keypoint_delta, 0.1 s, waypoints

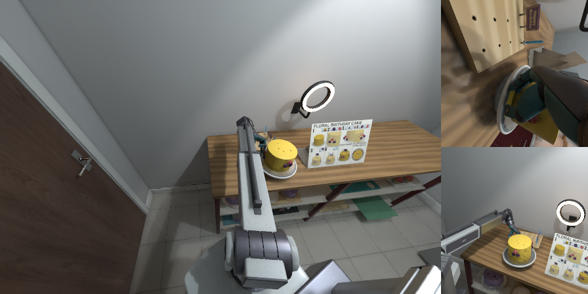R 265 730 683, 14 72 -68, 90 20 39, 34, tips 15 22 122, 23 70 123, 7 73 123, -9 31 78, -18 32 70. Base. Camera 1655, 0 71 71, 100 0 0

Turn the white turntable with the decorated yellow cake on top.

R547502530474499501487501492t500500500i502507500m500500500r500500499l500500500 B499500500
